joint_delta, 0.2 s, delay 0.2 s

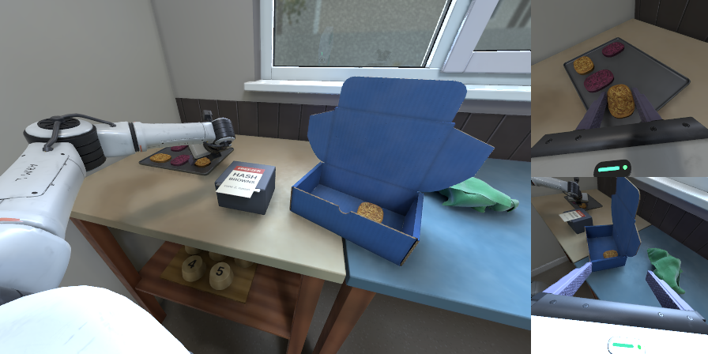R joints 77 48 -28 89 -78 94 -21, 530 -210 226, 35 71 -61, 90 -44 0, 128. L joints 107 64 -113 87 -134 91 101, 528 626 23, 18 77 -62, 98 -22 0, 59. Torso joints 278. Base. Head 34 33. Camera 144 50 350, 69 48 -54, 57 -82 0

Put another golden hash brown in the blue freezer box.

L529504518536504525468494 B500500500
